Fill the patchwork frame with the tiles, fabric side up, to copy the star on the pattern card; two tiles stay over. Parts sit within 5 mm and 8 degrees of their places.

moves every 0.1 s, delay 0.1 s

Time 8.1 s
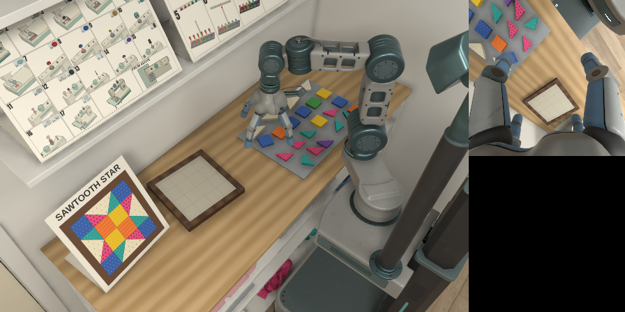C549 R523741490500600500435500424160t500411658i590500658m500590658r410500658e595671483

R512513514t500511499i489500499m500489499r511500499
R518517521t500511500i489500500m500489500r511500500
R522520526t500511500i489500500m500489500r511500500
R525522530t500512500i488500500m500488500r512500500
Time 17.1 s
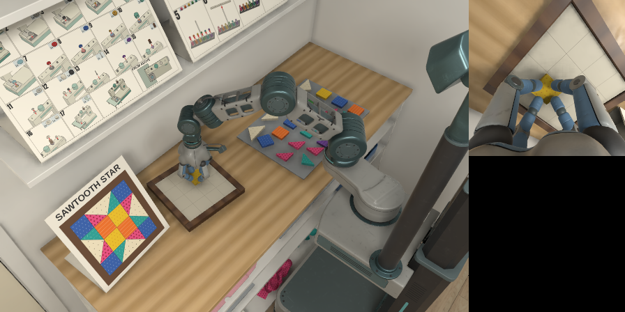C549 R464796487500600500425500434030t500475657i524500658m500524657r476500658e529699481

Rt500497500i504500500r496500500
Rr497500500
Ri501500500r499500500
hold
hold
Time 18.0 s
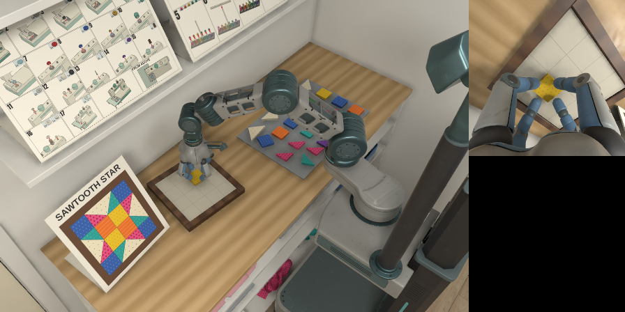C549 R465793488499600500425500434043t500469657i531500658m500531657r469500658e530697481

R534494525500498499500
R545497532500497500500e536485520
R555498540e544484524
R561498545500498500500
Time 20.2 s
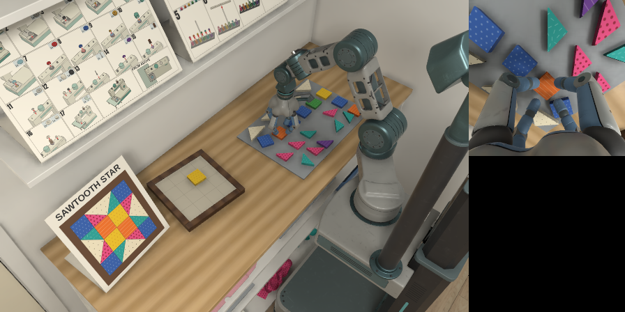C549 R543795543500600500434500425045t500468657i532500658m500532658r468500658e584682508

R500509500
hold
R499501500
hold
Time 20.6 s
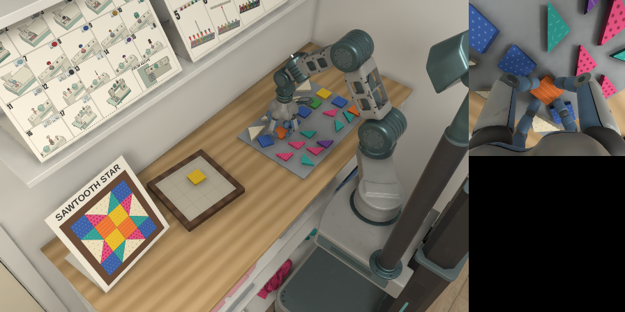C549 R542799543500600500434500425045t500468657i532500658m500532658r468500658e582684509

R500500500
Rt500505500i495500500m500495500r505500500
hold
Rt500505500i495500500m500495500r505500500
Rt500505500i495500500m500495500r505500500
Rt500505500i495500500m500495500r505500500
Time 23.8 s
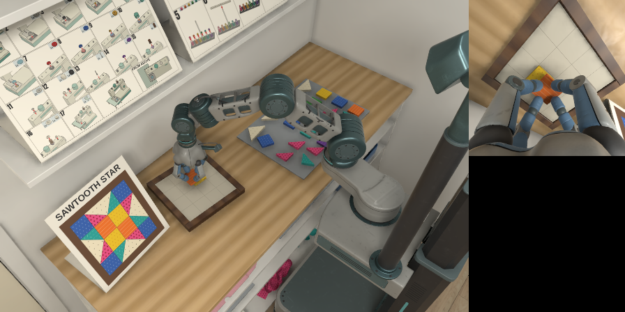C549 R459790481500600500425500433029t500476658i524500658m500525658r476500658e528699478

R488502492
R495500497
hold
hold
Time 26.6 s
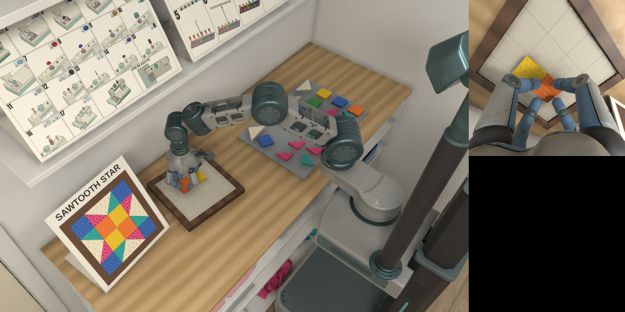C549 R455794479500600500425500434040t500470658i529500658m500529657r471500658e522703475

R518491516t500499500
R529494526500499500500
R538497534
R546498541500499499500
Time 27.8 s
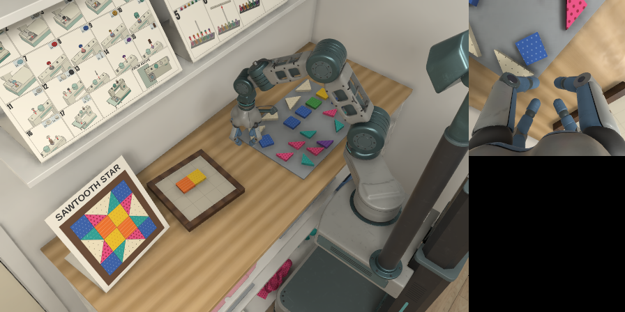C549 R511790528500600500429500430045t500468658i532500658m500532657r468500658e563686500

R554499549
R554500549500499499500
R555500549500499499500
R555500549500499500500
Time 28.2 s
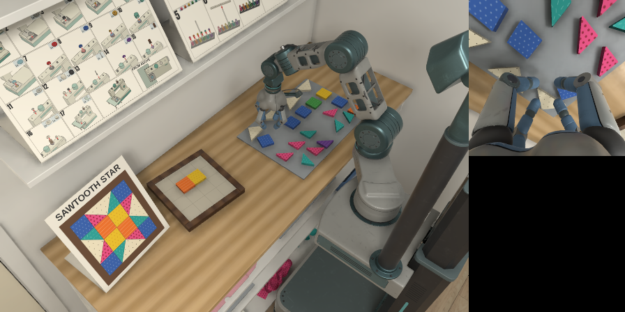C549 R534790549500600500430500428045t500468658i532500658m500532657r468500658e578684509

R554500549500499500500
R554500548501498500500
R554500549
R555500548501499499500
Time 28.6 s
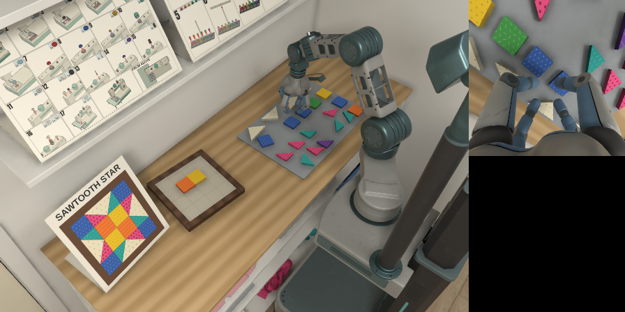C549 R558790570499600500432499427045t500468658i532500658m500532657r468500658e590686518

R554500548500499499500e526517523
R550502545500499500500
R547504542501499500500
R538505534
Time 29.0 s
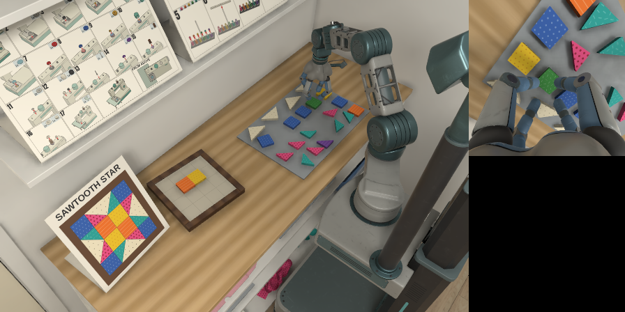C549 R581791590500600499433499425045t500468658i532500658m500532657r468500658e601693528

R528505526
R517504516501499500500
R509503509
hold
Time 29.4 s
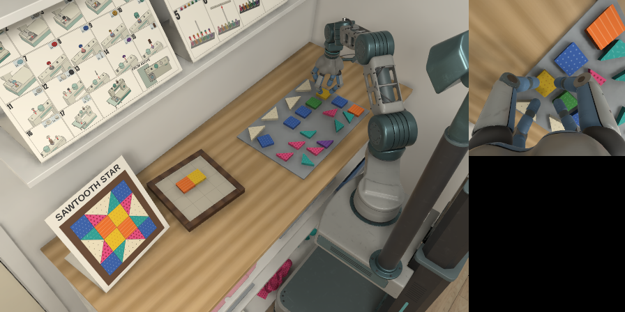C549 R592793600500600500434500424045t500468658i532500658m500532657r468500658e607699535

hold
hold
R500500500
R500501500
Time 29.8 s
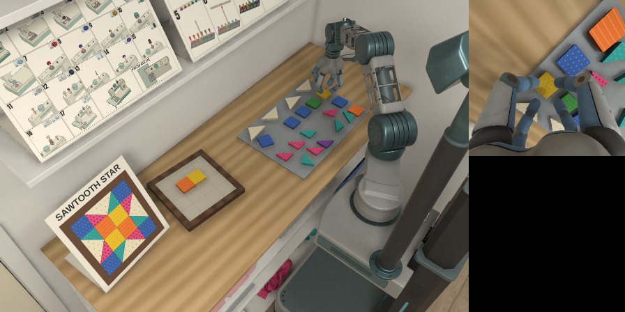C549 R592793600500600500434500424045t500468658i532500658m500532657r468500658e607700535

R500507500
R499513500
R499514500
R500510500
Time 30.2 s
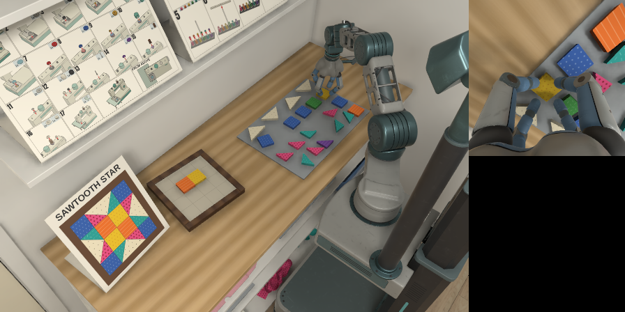C549 R592797600500600500434500425045t500468658i532500658m500532657r468500658e607701536

R500505500
hold
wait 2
Rt500506500i494500500m500495500r506500500
hold
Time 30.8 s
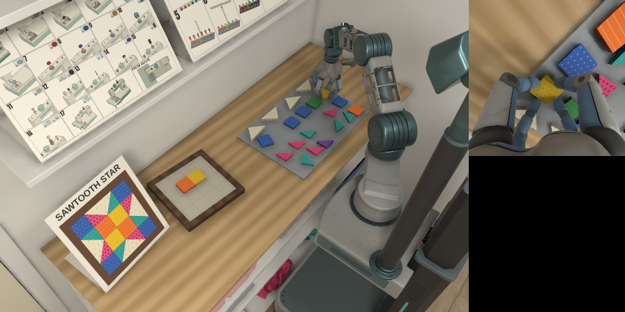C549 R592799600500600500434500425045t500468658i532500658m500532657r468500658e606702537

Rt500506500i494500500r506500500
Rt500506500i494500500m500495500r506500500
Rt500506500i494500500m500495500r506500500
Rt500506500i494500500m500495500r506500500
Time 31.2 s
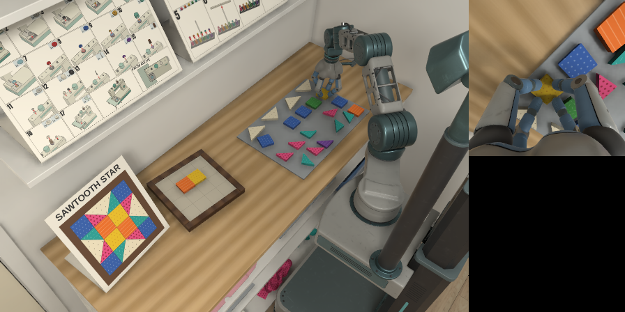C549 R592799600500600500434500425033t500475658i526500658m500527657r474500658e606702537

Rt500501499i499500499m500495500r501500499
Rt500504498i495500498m500497499r505500498
Rt500506497i493500496m500495497r508500496
hold
Ri493500497
hold
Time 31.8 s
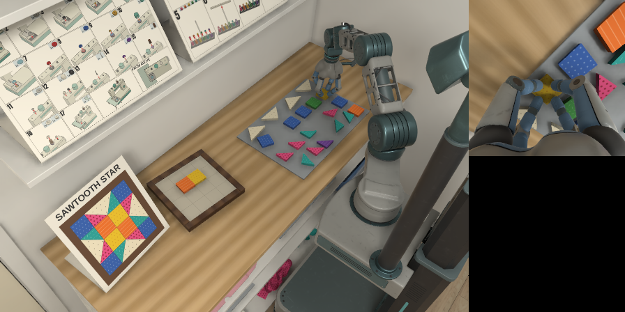C549 R592798600500600501434500425029t500476658i524500658m500525657r476500658e606702537

hold
R500492499
R499484499
R496483496
R491488491500501500500
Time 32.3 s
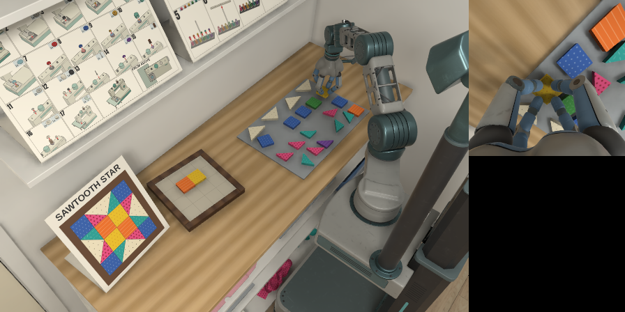C549 R592794600500600501434500425029t500476658i524500658m500525657r476500658e606700536

R481494481
R472497471
R462498461499501500500
R455499454
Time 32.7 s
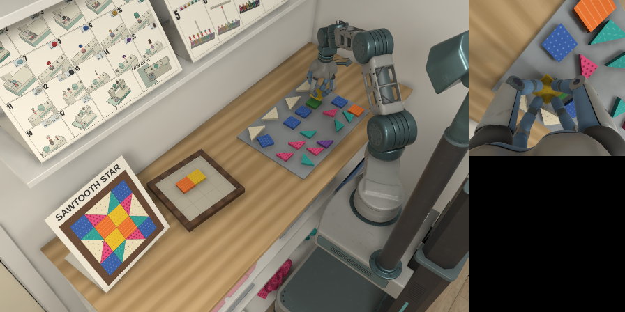C549 R583792590500600501434500425029t500476658i524500658m500525657r476500658e603694530

R450500449499502500500e480484475
R447500446e479486474
R448500445500501500500e477487474
R447500444500501500500e475489475
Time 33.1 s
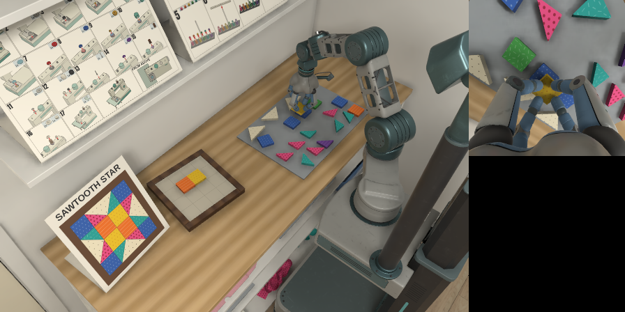C549 R561792568500600500432500427029t500476658i524500658m500525657r476500658e595687519

R446500444499502500500
R447500445
R446500445499501500500
R447499445499501500500
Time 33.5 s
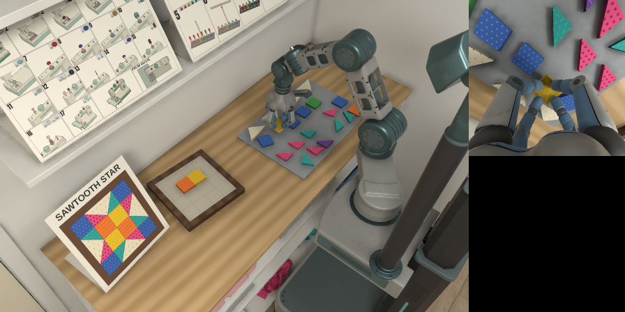C549 R538792544500600500430500429029t500476658i524500658m500525657r476500658e583683509

R447498445499501500500
R447498445500502500500
R446496445
R446495444500501500500
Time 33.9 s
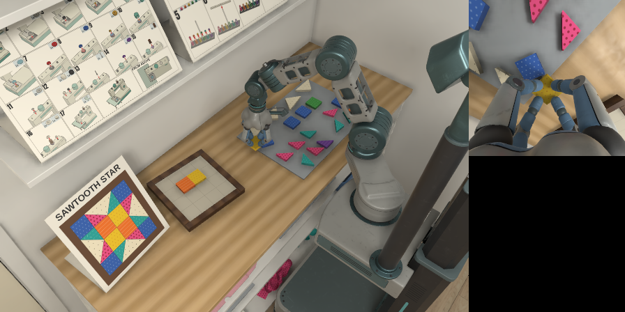C549 R514791521501600501428501430029t500476658i524500658m500525657r476500658e569682499

R447496445499501500500e466509478
R447498445499502501500
R447499445
R447500445500501500500
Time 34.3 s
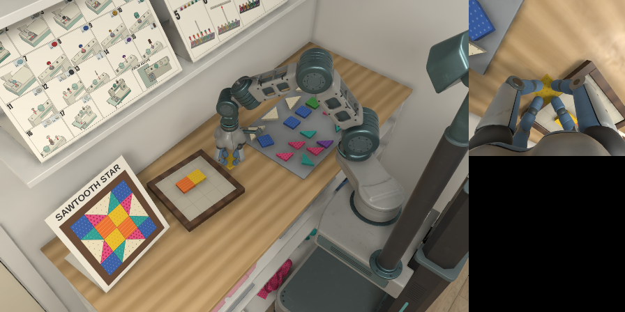C549 R491790497500600500426500432029t500476658i524500658m500525657r476500658e553685489

R450501449500501500500
R455502454500501501500
R463502462500501501500
R472503470
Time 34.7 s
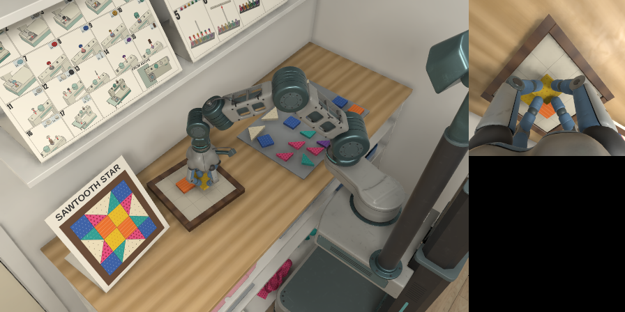C549 R470790475501600500426501433029t500476658i524500658m500525657r476500658e536692477

R482502482
R491501491
R497500497
R499500499
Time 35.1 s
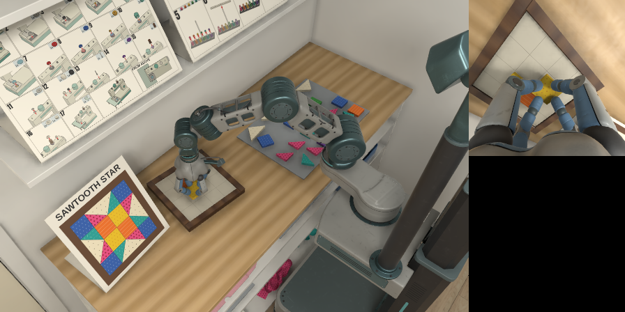C549 R464791468501600500425501434029t500476658i524500658m500525657r476500658e529696471

hold
hold
R501502501500501501500
R501505501
R501507500
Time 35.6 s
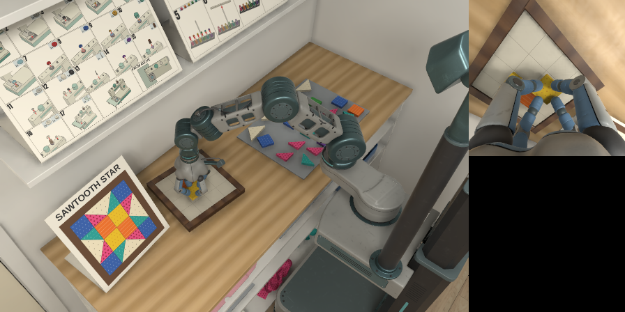C549 R463792468500600500425500434029t500476658i524500658m500525657r476500658e529696471

R500507500
R499505501
R498503502
R499503501
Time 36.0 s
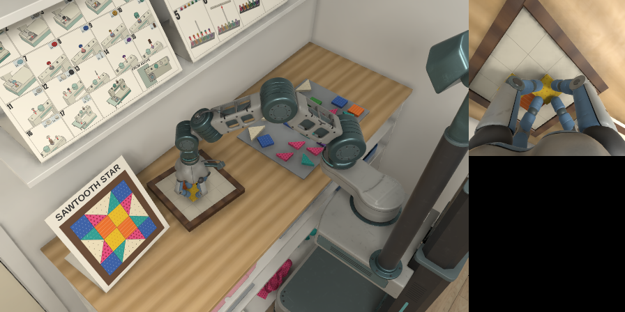C549 R463794469500600500425500434029t500476658i524500658m500525657r476500658e528697471

R500504500
R500503500
hold
hold
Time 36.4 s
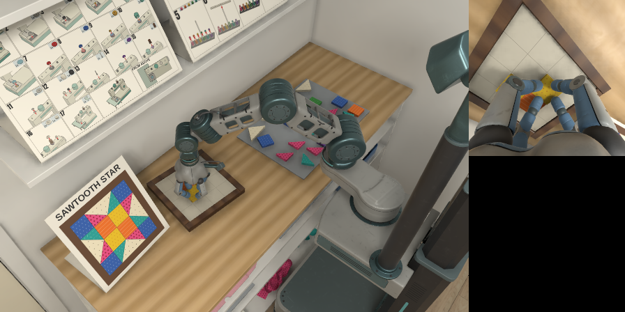C549 R463796469500600500425500434029t500476658i524500658m500525657r476500658e527697471

hold
Rt500503498i495500498m500497499r505500498
Rt500499499i500500499m500500499r500500499
Rt500496499i503500499m500503500r497500499
Rt500496500i504500500r496500499
Ri504500500
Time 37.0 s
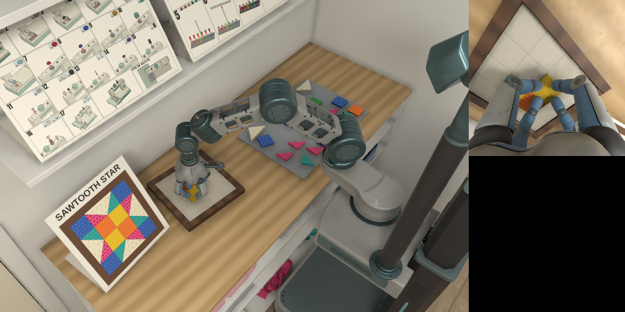C549 R463796469500600500425500434033t500474657i525500657m500526657r475500657e527697471

Ri502500500r498500500
hold
hold
R502494501t500496500i504500500m500504500r496500500
R504489503
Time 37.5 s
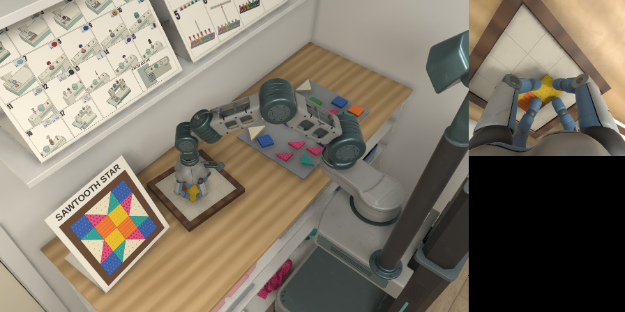C549 R463795469500600500425500434036t500472658i528500657m500528657r472500657e527697471

R512489508m500504500
R521492514500499500500
R533494523t500499500
R544496530500499499500
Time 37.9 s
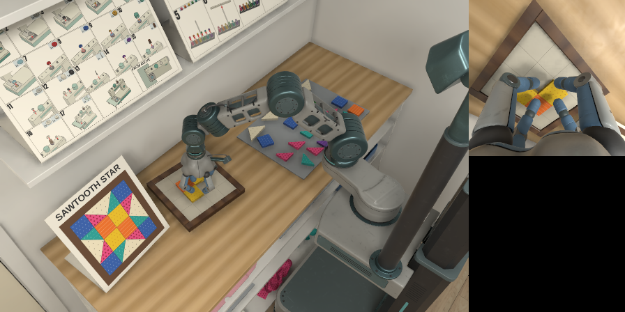C549 R470791473499600500425500434044t500469658i532500657m500532657r468500657e533693474

R553498536e542483523
R559499539499498499500
R562499542
R562499542500499500500
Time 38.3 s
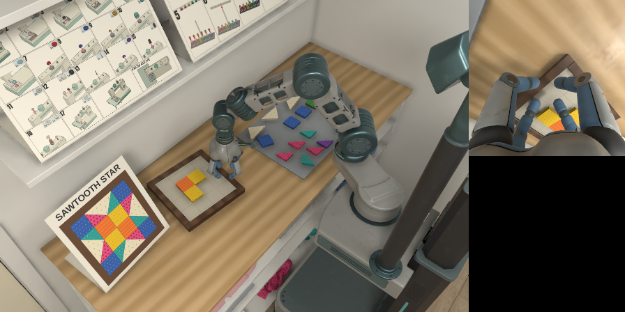C549 R493790489500600500427500432045t500468658i532500657m500532657r468500657e550685483

R563500542500499499500
R564500543500498499500
R563500543
R563500542500499499500
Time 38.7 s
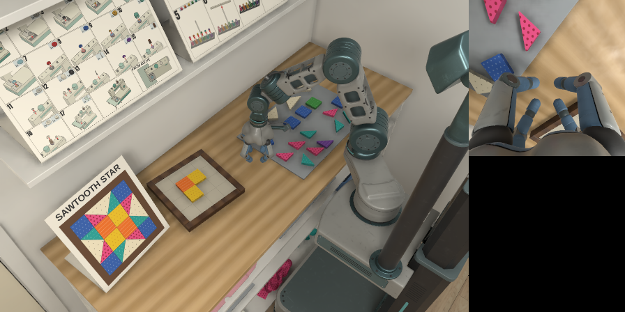C549 R521791507499600500428499430045t500468658i532500657m500532657r468500657e571679491

R563500542500499499500
R563500543500498499500
R563500543
R563500542500499499500
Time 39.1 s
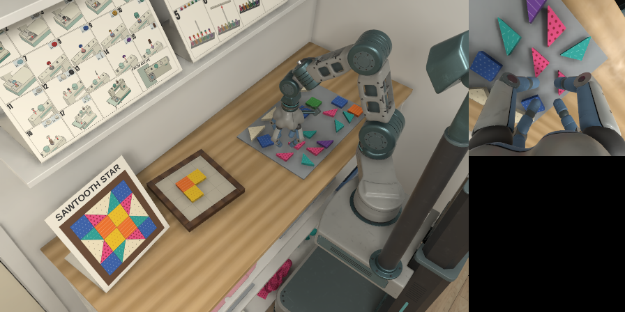C549 R548791526500600500430499429045t500468658i532500657m500532657r468500657e590676496

R562500542
R562500542501498500500e535503511
R563500543e534505512
R564499542500499499500e530506514
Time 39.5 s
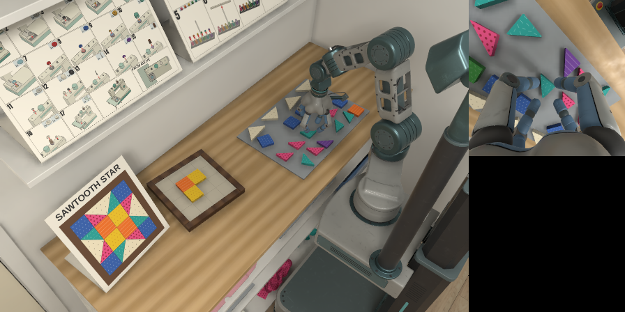C549 R575791544499600500432499427045t500468658i532500657m500532657r468500657e605676501

R562500542500499499500
R562501542501498500500
R559502540
R553504536501499499500
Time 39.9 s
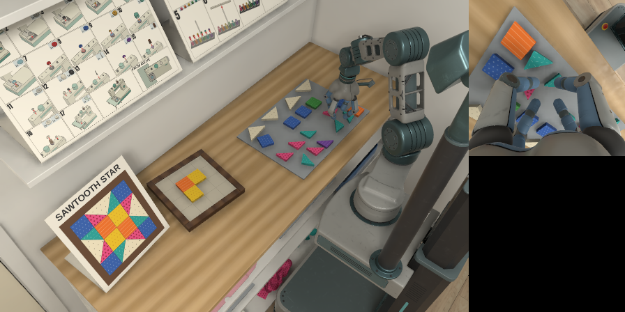C549 R603791562499600499433499426045t500468658i532500657m500532657r468500657e618679508

R543505529
R534505522
R521504515501499500500
R511503508
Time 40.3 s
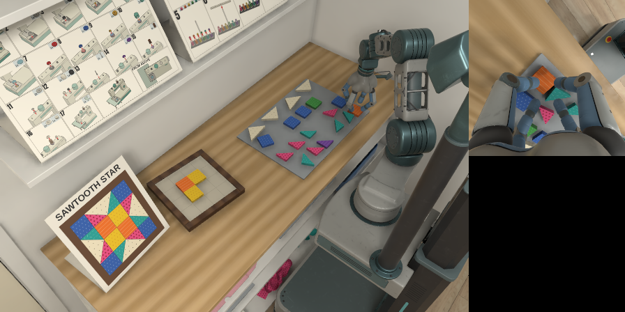C549 R620793573500600500434500425045t500468658i532500657m500532657r468500657e626684515

R504501503
hold
hold
hold
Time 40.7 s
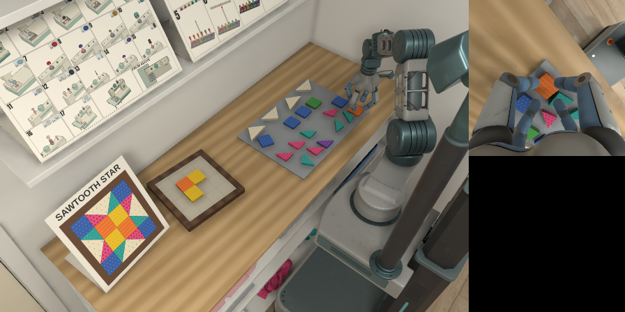C549 R622793575500600500434500424045t500468658i532500657m500532657r468500657e627685517

hold
R499507500
R499514500
R499514500
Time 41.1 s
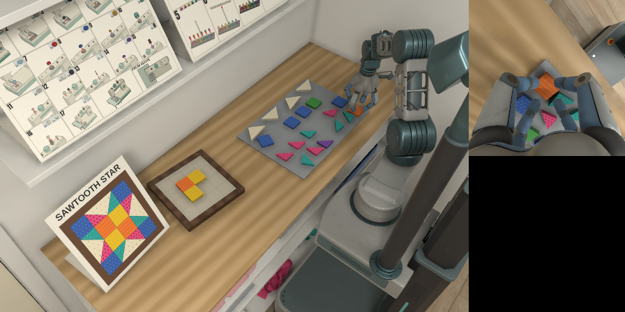C549 R622795575500600500434500424045t500468658i532500657m500532657r468500657e627686517

R499509500
R500504500
R500502500
hold
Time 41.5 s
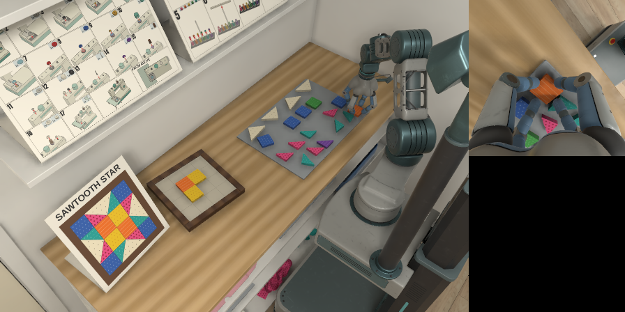C549 R622798575500600500434500424044t500468658i532500657m500531657r468500657e627687519

Rm500502501
hold
Rt500505500i495500500m500498501r504500500
hold
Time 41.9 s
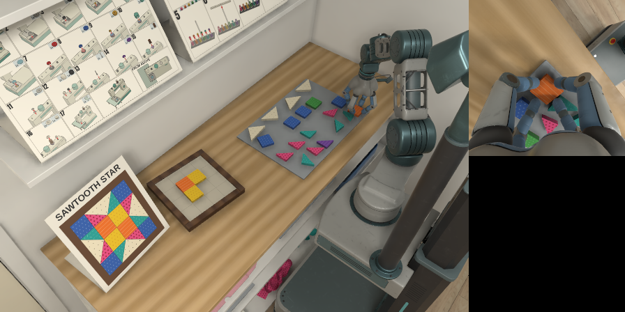C549 R622799575500600500434500425043t500468658i532500657m500530656r468500657e627687520

R500501499t500505500m500497501r504500500
Rt500505500i495500500m500497501r504500500
Rt500505500i495500500m500497501r504500500
Rt500506500i495500500m500496500r504500500
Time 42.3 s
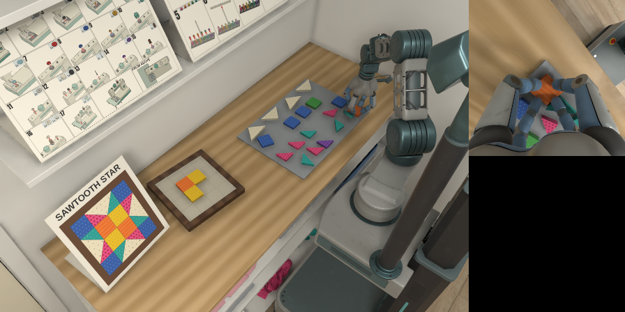C549 R622799575500600500434500425033t500474658i526500657m500526657r473500657e627687519

Rt500506500i495500500m500495500r504500500
Rt500500499i499500500m500498500r504500500
Rt500504498i496500498m500495498r504500498
Rt500505497i494500497m500494497r505500497
Rt500505498
Rr505500498
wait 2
R500493500
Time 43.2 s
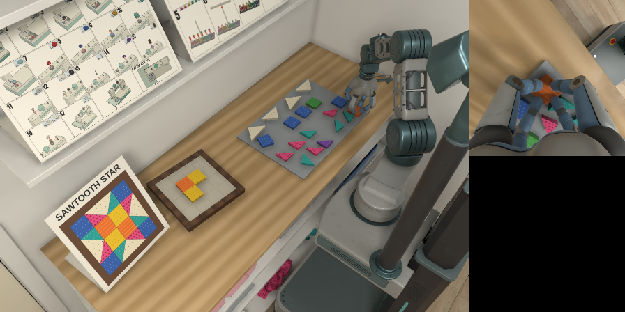C549 R622799575500600500434500425029t500476658i524500658m500524658r475500657e627687519

R499484499
R495483497
R489488493
R478493487499501500500
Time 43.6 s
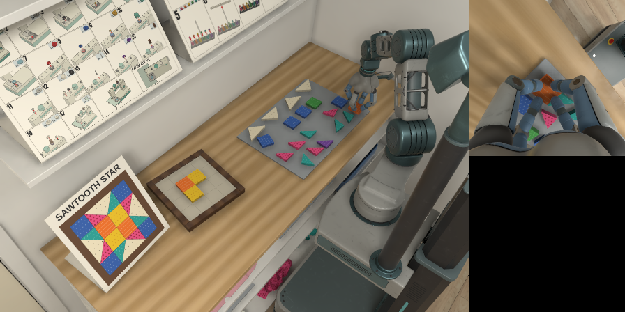C549 R621794574500600500434500425029t500476658i524500658m500524658r475500657e627685517

R468496479
R456499471500501500500
R448500465
R442500462500501500500e477492482
